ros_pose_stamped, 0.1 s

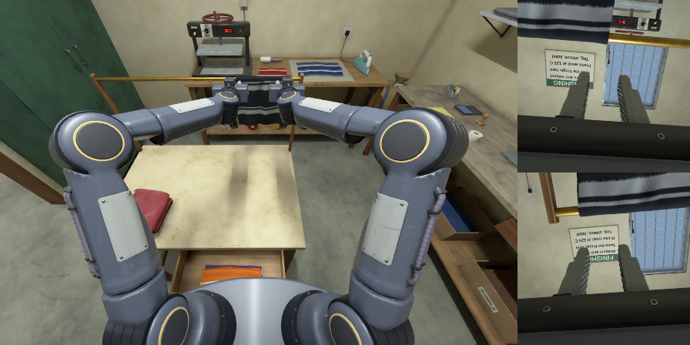R 748 -90 1266, 99 0 -17, 0 100 0, 31. L 749 90 1264, 98 0 -18, 0 100 1, 30. Base. Head 0 50. Camera 53 -1 1600, 64 0 -77, 0 -100 0
right_pose: {position: {x: 0.7480, y: -0.0900, z: 1.2658}, orientation: {x: -0.001, y: 0.766, z: -0.001, w: 0.643}}
right_gripper: {position: 0.0305}
left_pose: {position: {x: 0.7492, y: 0.0904, z: 1.2642}, orientation: {x: 0.002, y: 0.767, z: 0.002, w: 0.642}}
left_gripper: {position: 0.0302}
base: {forward: 0.0000, left: 0.0000, turn_left: 0.000}
head: {pan: 0.000, tilt: 0.872}

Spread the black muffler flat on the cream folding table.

right_pose: {position: {x: 0.7486, y: -0.0906, z: 1.2654}, orientation: {x: -0.001, y: 0.765, z: -0.001, w: 0.643}}
left_pose: {position: {x: 0.7497, y: 0.0898, z: 1.2637}, orientation: {x: 0.002, y: 0.766, z: 0.002, w: 0.642}}
base: {forward: 0.0321, left: -0.0142, turn_left: 0.000}
head: {pan: 0.002, tilt: 0.871}
